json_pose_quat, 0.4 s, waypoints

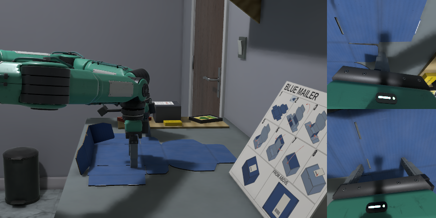R 652 -73 875, 1 0 -100, 0 100 0, 110. L 720 206 875, 21 -2 -98, 18 98 1, 0. Base. Camera 597 -1291 1255, 12 98 -19, 99 -11 2
{"right": {"position": [0.652, -0.073, 0.875], "rotation": [0.003, -0.001, 1.000, 0.000], "gripper": 0.110}, "left": {"position": [0.720, 0.206, 0.875], "rotation": [0.104, 0.088, 0.991, -0.002], "gripper": 0.000}, "base": [0.000, 0.000, 0.000]}

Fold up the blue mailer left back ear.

{"right": {"position": [0.652, -0.073, 0.863], "rotation": [-0.004, -0.002, 1.000, -0.003]}, "left": {"position": [0.717, 0.198, 0.879], "rotation": [0.168, 0.048, 0.985, -0.011]}, "base": [0.000, -0.001, 0.000]}
